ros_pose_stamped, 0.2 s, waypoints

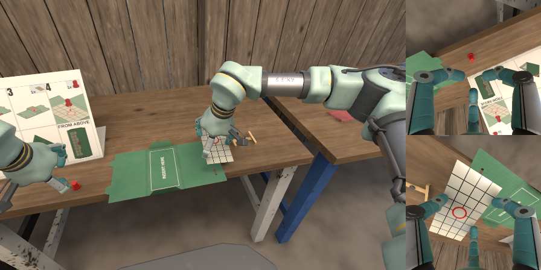R 548 -142 95, 27 11 -96, -1 99 11, 85, tips 0 -60 146, 39 24 146, -39 24 146. L 505 276 107, 45 5 -89, -14 99 -2, 35, tips 0 26 133, 22 -12 132, -22 -12 133. Base. Camera 109 -19 513, 75 -17 -64, -22 -97 0
right_pose: {position: {x: 0.5485, y: -0.1423, z: 0.0950}, orientation: {x: 0.001, y: 0.989, z: 0.057, w: 0.134}}
right_gripper: {position: 0.0848}
right_thumb: {thumb_x: 0.0000, thumb_y: -0.0595, thumb_z: 0.1463}
right_index: {index_x: 0.0388, index_y: 0.0240, index_z: 0.1464}
right_middle: {middle_x: -0.0392, middle_y: 0.0241, middle_z: 0.1464}
left_pose: {position: {x: 0.5052, y: 0.2757, z: 0.1069}, orientation: {x: -0.072, y: 0.970, z: 0.009, w: 0.232}}
left_gripper: {position: 0.0348}
left_thumb: {thumb_x: 0.0000, thumb_y: 0.0259, thumb_z: 0.1326}
left_index: {index_x: 0.0219, index_y: -0.0124, index_z: 0.1324}
left_middle: {middle_x: -0.0219, middle_y: -0.0125, middle_z: 0.1326}
base: {forward: 0.0000, left: 0.0000, turn_left: 0.000}

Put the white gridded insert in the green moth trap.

right_pose: {position: {x: 0.5375, y: -0.0593, z: 0.1070}, orientation: {x: -0.003, y: 0.982, z: 0.079, w: 0.174}}
right_gripper: {position: 0.0700}
right_thumb: {thumb_x: 0.0000, thumb_y: -0.0496, thumb_z: 0.1468}
right_index: {index_x: 0.0338, index_y: 0.0200, index_z: 0.1454}
right_middle: {middle_x: -0.0342, middle_y: 0.0201, middle_z: 0.1453}
left_pose: {position: {x: 0.5052, y: 0.2758, z: 0.1067}, orientation: {x: -0.072, y: 0.970, z: 0.009, w: 0.232}}
left_gripper: {position: 0.0353}
left_thumb: {thumb_x: 0.0000, thumb_y: 0.0257, thumb_z: 0.1325}
left_index: {index_x: 0.0219, index_y: -0.0125, index_z: 0.1326}
left_middle: {middle_x: -0.0222, middle_y: -0.0124, middle_z: 0.1325}
base: {forward: 0.0001, left: 0.0001, turn_left: 0.000}
